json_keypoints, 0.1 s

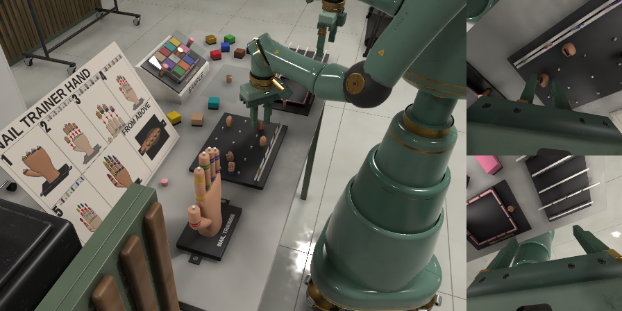R 366 -189 107, 0 0 -100, 0 -100 0, 110. L 404 213 41, -1 -1 -100, 57 82 -1, 29. Base. Camera 46 1017 693, 36 -65 -67, -87 -49 1
{"right": {"points": [365.9, -188.7, 226.8, 365.8, -123.8, 106.8, 365.8, -253.8, 106.8]}, "left": {"points": [404.8, 213.9, 160.7, 417.9, 233.3, 40.4, 390.0, 192.7, 40.9]}, "base": [0.0, 0.0, 0.000]}

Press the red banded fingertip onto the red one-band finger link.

{"right": {"points": [365.8, -188.8, 226.8, 365.8, -123.8, 106.8, 365.8, -253.8, 106.8]}, "left": {"points": [404.7, 213.9, 154.3, 418.1, 233.3, 34.1, 390.2, 192.7, 34.5]}, "base": [0.0, -0.1, 0.000]}
